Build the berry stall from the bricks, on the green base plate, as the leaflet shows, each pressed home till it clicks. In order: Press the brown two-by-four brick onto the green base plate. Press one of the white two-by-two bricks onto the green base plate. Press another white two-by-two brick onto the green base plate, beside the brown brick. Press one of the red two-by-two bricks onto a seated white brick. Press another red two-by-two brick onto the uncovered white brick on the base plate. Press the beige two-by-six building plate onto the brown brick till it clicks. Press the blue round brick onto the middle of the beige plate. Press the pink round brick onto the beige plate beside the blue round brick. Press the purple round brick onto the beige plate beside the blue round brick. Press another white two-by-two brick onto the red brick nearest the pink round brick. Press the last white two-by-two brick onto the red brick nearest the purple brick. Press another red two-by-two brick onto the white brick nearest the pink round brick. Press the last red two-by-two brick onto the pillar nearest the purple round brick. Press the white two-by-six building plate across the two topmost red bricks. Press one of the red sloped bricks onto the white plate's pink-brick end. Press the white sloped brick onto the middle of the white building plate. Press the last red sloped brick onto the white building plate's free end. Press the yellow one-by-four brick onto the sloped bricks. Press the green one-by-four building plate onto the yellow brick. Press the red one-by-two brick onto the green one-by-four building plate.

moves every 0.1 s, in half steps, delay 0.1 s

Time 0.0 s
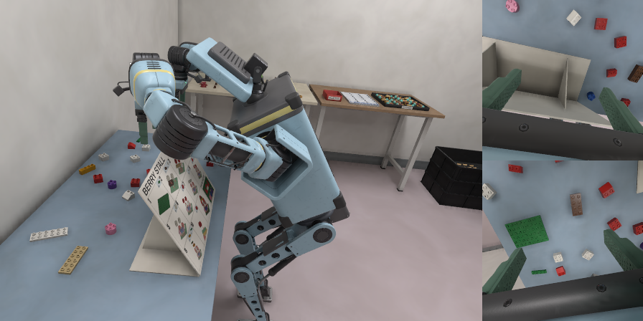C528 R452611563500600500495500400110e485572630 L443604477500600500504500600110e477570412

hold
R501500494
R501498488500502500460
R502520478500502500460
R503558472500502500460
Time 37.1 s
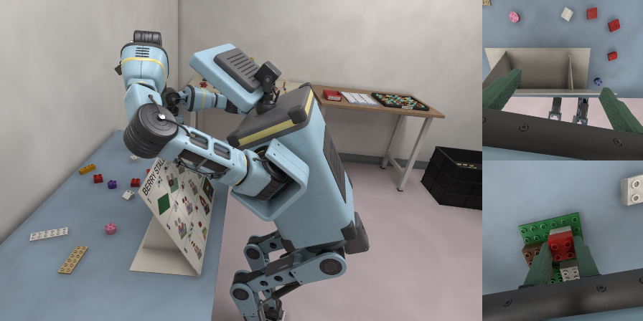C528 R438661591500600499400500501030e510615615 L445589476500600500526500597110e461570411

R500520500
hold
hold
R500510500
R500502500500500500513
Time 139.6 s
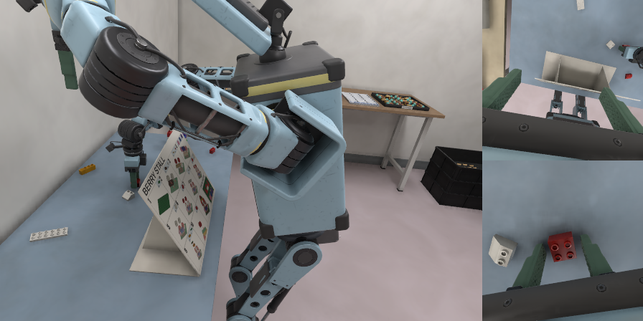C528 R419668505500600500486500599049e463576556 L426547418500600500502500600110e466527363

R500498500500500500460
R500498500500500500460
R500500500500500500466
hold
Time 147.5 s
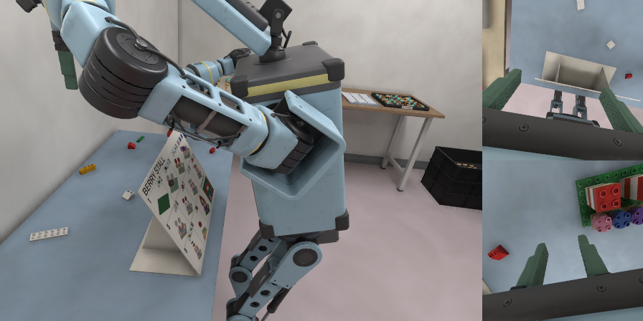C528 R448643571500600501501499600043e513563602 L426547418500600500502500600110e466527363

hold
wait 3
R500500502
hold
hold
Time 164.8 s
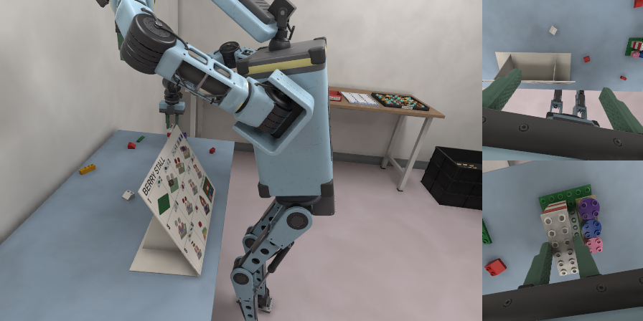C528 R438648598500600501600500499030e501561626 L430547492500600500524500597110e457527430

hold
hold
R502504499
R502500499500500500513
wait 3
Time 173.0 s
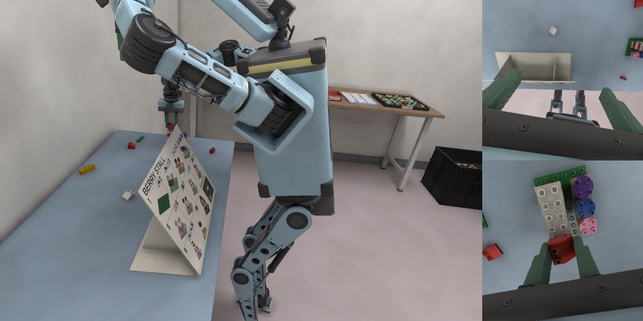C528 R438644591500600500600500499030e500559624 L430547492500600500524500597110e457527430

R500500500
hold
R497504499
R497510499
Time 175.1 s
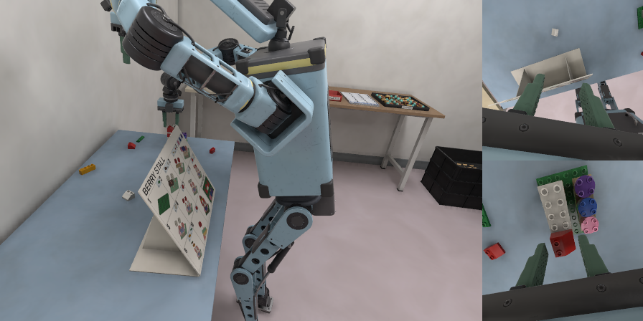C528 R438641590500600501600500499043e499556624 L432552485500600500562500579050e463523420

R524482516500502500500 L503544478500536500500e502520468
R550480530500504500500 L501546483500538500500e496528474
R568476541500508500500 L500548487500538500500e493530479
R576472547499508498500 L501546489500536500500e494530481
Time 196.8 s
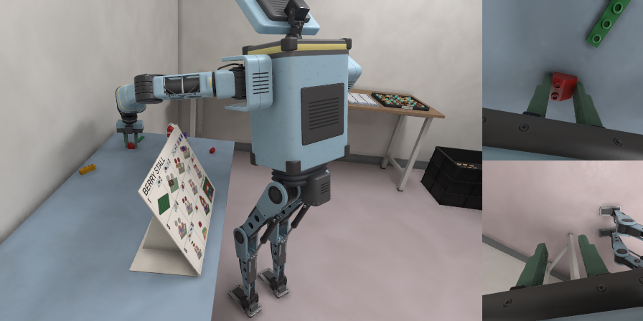C528 R567627679500600500569500427043e640550669 L392668580500600500599500516030e430579522

L523436513500504500500
L540428523500506500500
L556428529500506500500
L564432534498506499500e498464496
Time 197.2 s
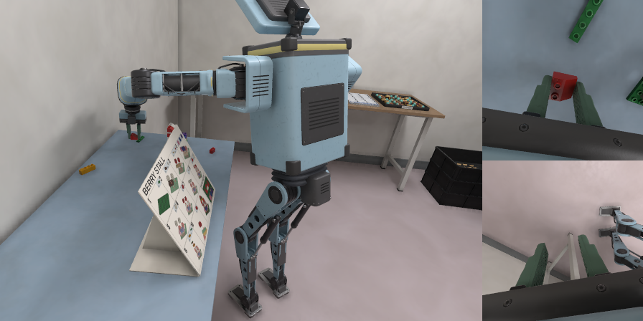C528 R567627679500600500569500427043e640550669 L398654583499600500599501512030e429572518

L569438538499506497500e498466506
L574444541501506498500
L578452542500508500500
L582458544498508499500
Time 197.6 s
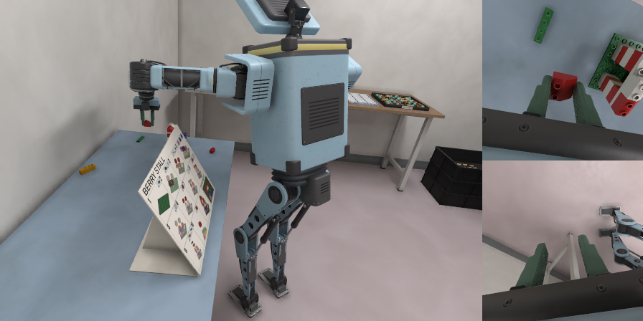C528 R567627679500600500569500427043e640550669 L414640591500600501600500508030e429566520

L583468545498506499500
L580484543500506500500e504490537
L573500538501506498500e504494539
L552518526501506498500
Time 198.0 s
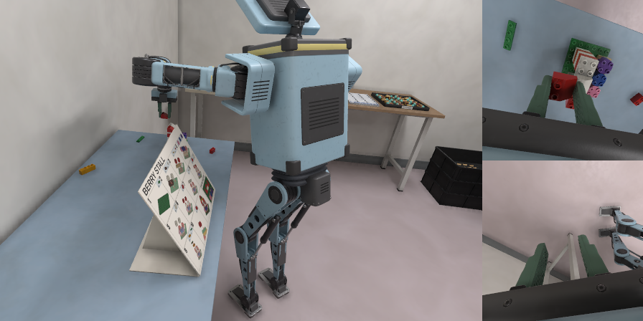C528 R567627679500600500569500427043e640549669 L431635601499600500600501502030e430564528

L529530515
L510520507500502500500
L502508501500502500500
hold
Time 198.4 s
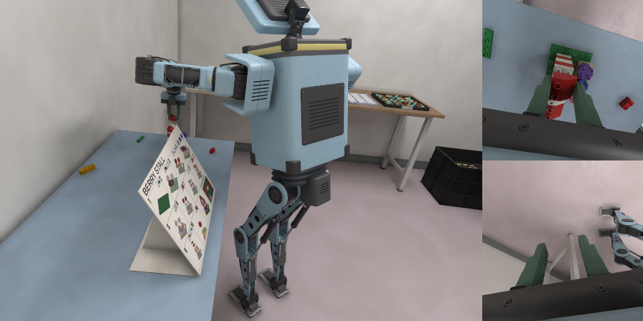C528 R567627679500600500569500427043e640550669 L437639604500600500600500500030e430566530

hold
L500506500
L500512500
L500518500
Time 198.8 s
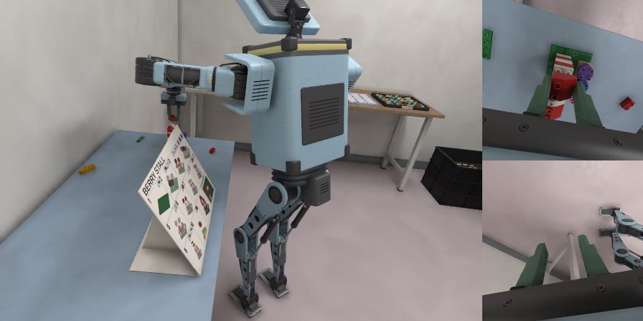C528 R567627679500600500569500427043e640550669 L437640604500600500600500500030e430567530

L498520499
L499518497
L499514494
L501514496
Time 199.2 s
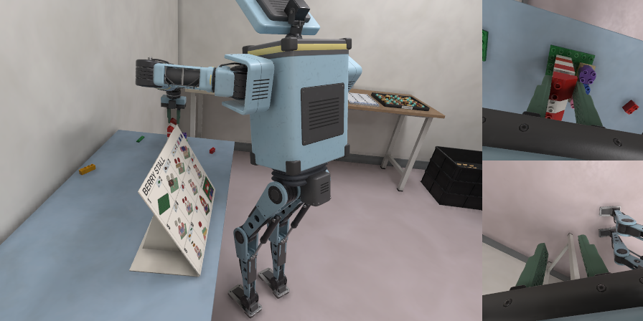C528 R567627679500600500569500427043e640550669 L437644604500600500600500500030e430568530

L501514498
L500514500
L500514500
L500518500
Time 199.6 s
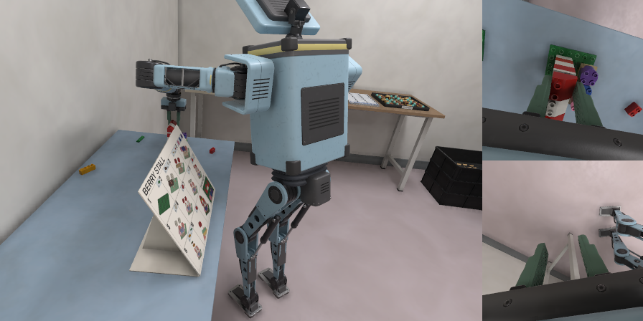C528 R568627679500600500569500427043e640549669 L437646603499600500600501500030e430569531

L500522500
hold
L498524499
hold
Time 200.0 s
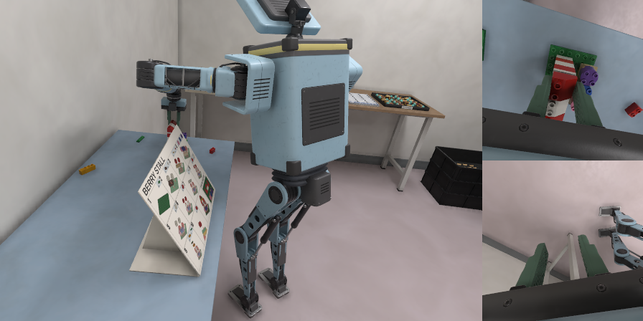C528 R568627679500600500569500427043e640550669 L437646603499600500600501500030e430569531

hold
L500512500
L500502500499500497511
L500500500
hold
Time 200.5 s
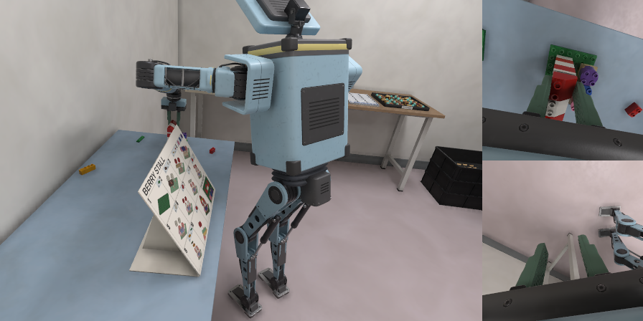C528 R567627679500600500569500427043e640550669 L437646603500600500600500500041e430570531

hold
L500494500
L498474499
L497456501e499474494
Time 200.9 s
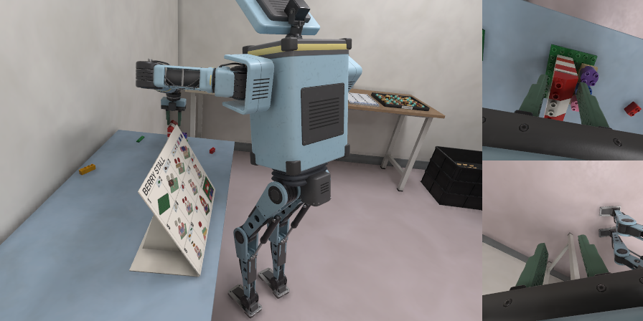C528 R567627679500600500569500427043e640550669 L437645603500600500600500500041e430569530

L493466500
L488488499
L490502500
hold
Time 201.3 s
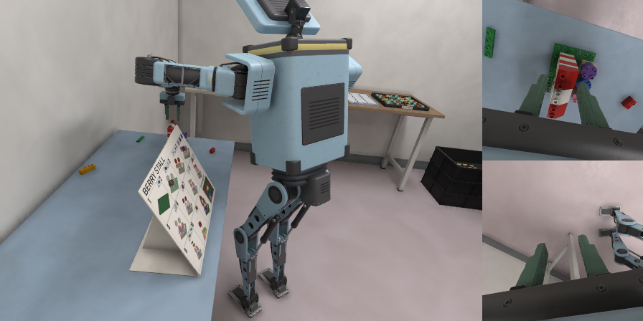C528 R567627679500600500569500427043e640549669 L435639603500600500600500500041e430566529

hold
L501500498500500500460
L501500498500500500460
L500502500500500500461
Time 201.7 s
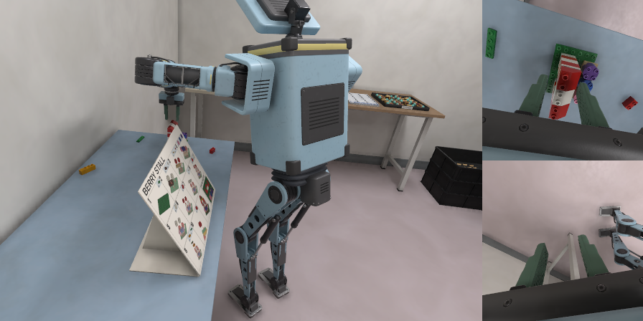C528 R567627679500600500569500427043e640549669 L435639603500600500600500500032e430566529

hold
hold
L500500500
hold
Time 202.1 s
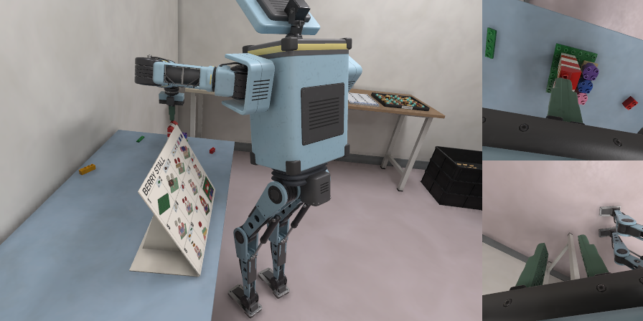C528 R567627679500600500569500427043e640549669 L435639603500600500600500500000e430566529

L500506500
L500512500
L500516500
L500514500
L500518500
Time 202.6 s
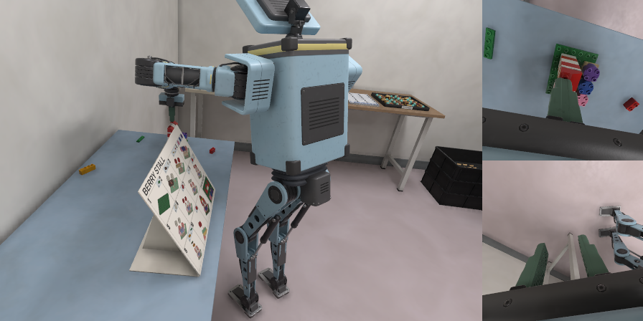C528 R567627679500600500569500427043e640549669 L435641603500600500600500500000e430567530

L500522500
hold
L500520500
hold
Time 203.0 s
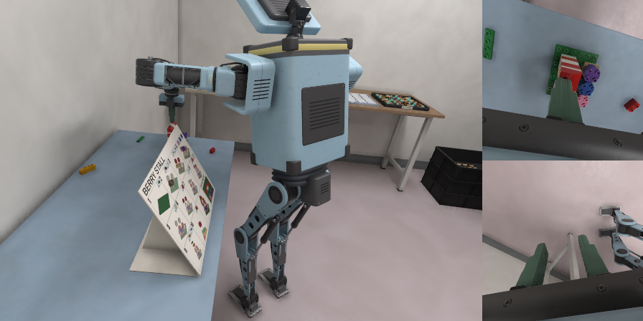C528 R568627679500600500569500427043e640549669 L435641603500600500600500500000e430567530

hold
L500508500
L500498500
L500488500
L497476498
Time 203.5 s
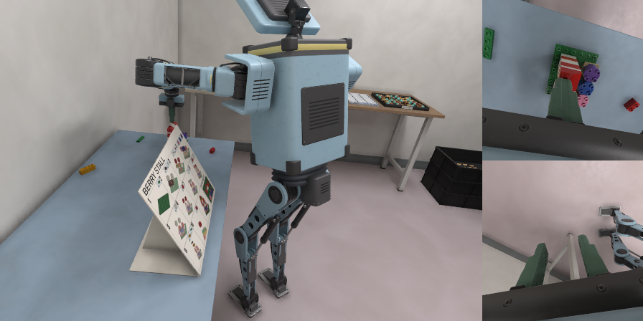C528 R567627679500600500569500427043e640550669 L435641603500600499600500500000e430567530

L483468479499504502500
L466468457496508502534
L450484439494510501500
L439502427493512500500e495494443
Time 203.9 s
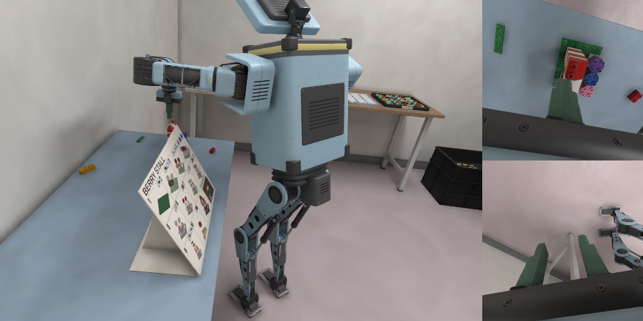C528 R567627679500600500569500427043e640549669 L430635597499600498600501496007e429565522

L433514420493514500500e498496443
L433518420493514500500
L435518421492512502500
L435522421492512502500
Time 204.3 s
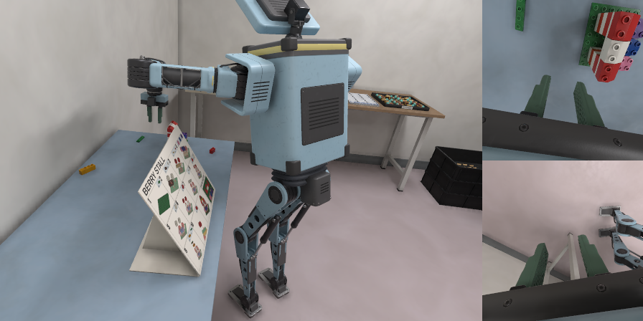C528 R567627679500600501569501427043e640549669 L416637580499600493599500486034e429565509

L435522421492514502500
L435522421493514503500
L435520421493514503500e506500463
L435520421492514502500
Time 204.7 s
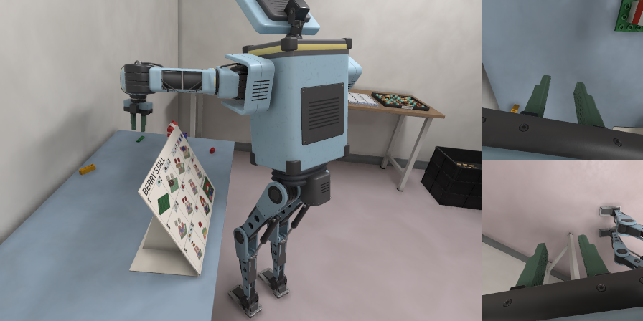C528 R567627679500600500569500427043e640550669 L401642562497599488597500476034e430566500

L434520423493512503500
L434522423493512503500
L434522423493514503500
L434520423492514504500
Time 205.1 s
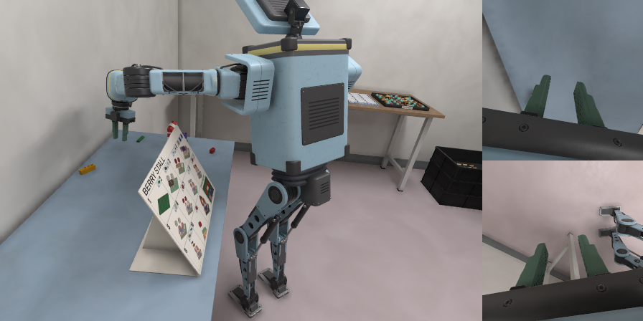C528 R567627679500600500569500427043e640550669 L387647545494598483594500466034e432568495

L435522421492514504500
L437526425493514503500e501504498
L441532430493514503500
L448536442494512505500
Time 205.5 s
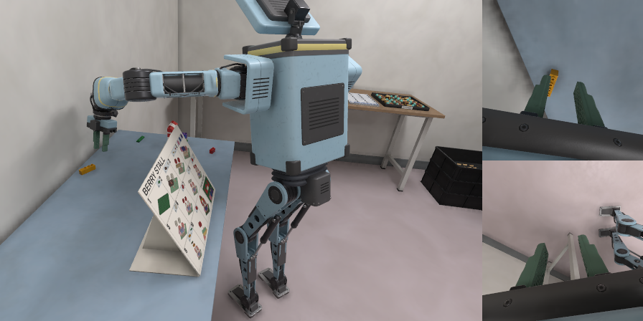C528 R567627679500600500569500427043e640550669 L373652528490597479590500456034e432570494

L465540456494510505500
L478536475496508502500
L491522489497506501500
L498508499499502502500
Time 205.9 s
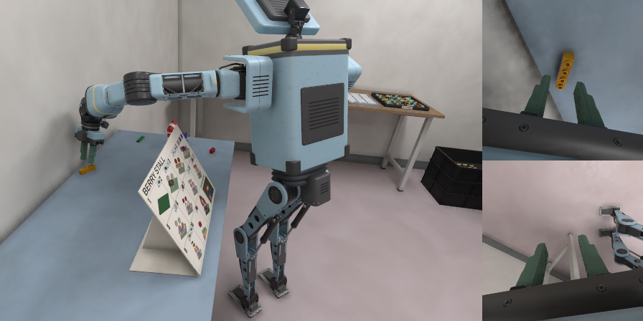C528 R567627679500600500569500427043e640550669 L366660520487596476587500450034e431573497

hold
hold
L502512497
L503524495
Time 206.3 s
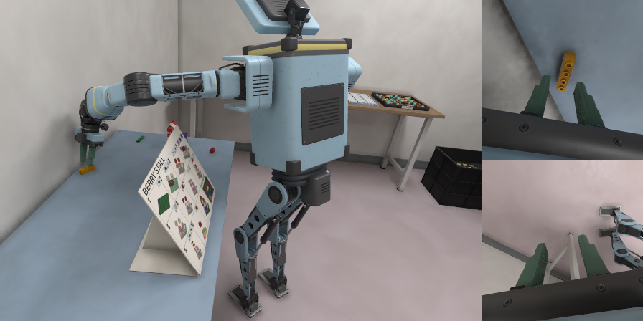C528 R567627679500600500569500427043e640550669 L366660520486596476587500450034e431574497

L501530498
L500528500500498500500
L500520500
L500510500
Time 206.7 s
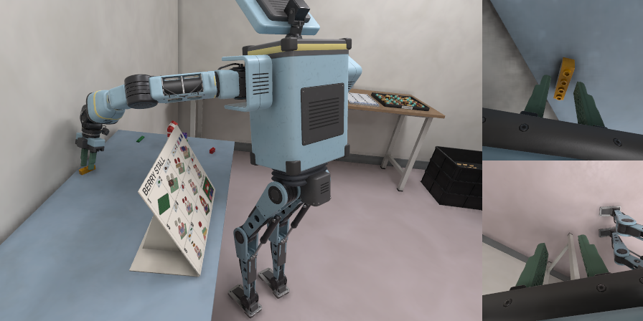C528 R567627679500600500569500427043e640550669 L366666519486596476587500451034e431576499

hold
hold
L500500500500500500466
hold
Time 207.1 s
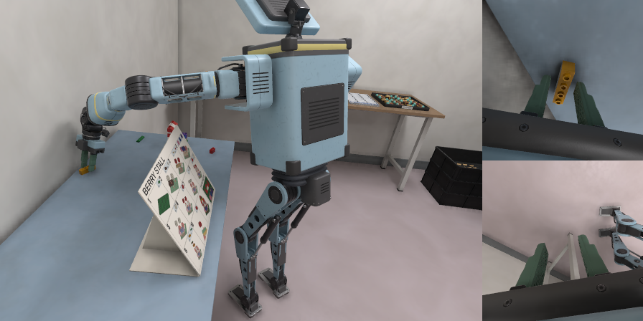C528 R567627679500600500569500427043e640550669 L366667520486596476587500451034e431577499

hold
hold
hold
hold
L500488500
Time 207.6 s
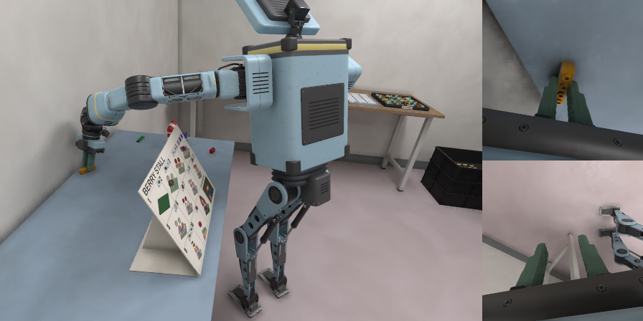C528 R567627679500600500569500427043e640550669 L366667520486596476587500451014e431577499

L503474502
L516458516500496500500
L532446534500492500500
L549446556500490500500e500472486
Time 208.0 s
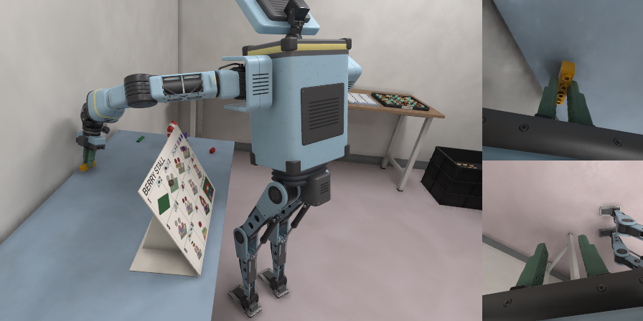C528 R567627679500600500569500427043e640550669 L369660522486596476588500452014e432572495

L562454569500488500500e499472497
L569464576499486497500
L572468579501484498500
L573474577500486500500
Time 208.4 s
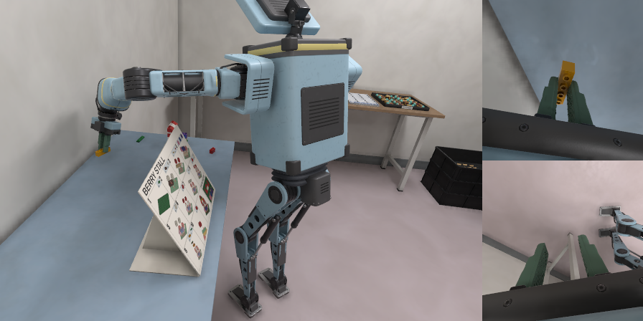C528 R567627679500600500569500427043e640549669 L382651537489596475592500461014e431568496

L572472579500486500500
L574472580499486497500
L574472580499484497500e492488543
L571472580501484498500e492486550
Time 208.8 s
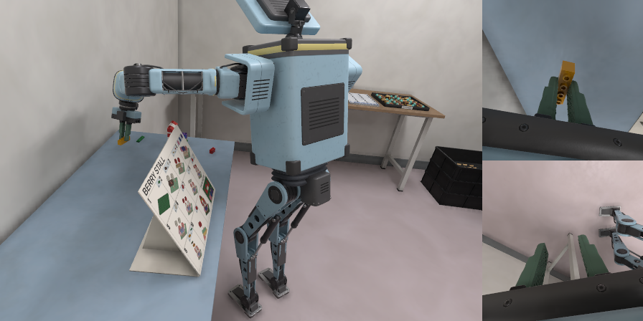C528 R567627679500600500569500427043e640549669 L398644554492596473596500471014e430566504

L571472580500486500500e494490554
L572472579500486500500e496492558
L573474577501486498500e499492562
L572474579501486498500e501492566
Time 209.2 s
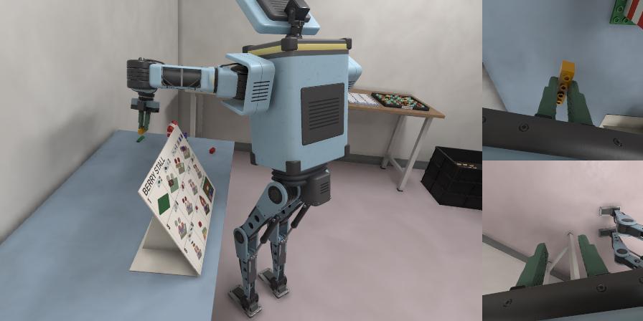C528 R567627679500600500569500427043e640549669 L414638572495596473598501482014e429564516

L572476579500486500500e503492570
L571482578500486500500e506496572
L565490571501486498500e511500568
L549510553501488498500
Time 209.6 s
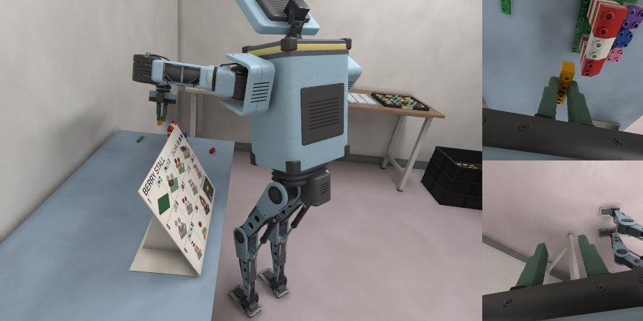C528 R567627679500600500569500427043e640550669 L430634589497596472600501493014e430563532

L532524532500490500500
L514522515
hold
hold
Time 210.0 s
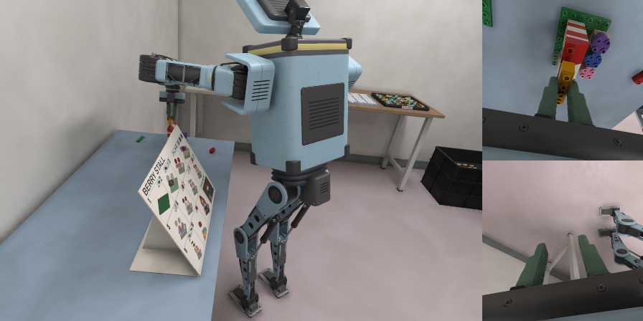C528 R567627679500600500569500427043e640549669 L435637595499596472600500499014e432565537

hold
L498506499
L497510501
L499512502
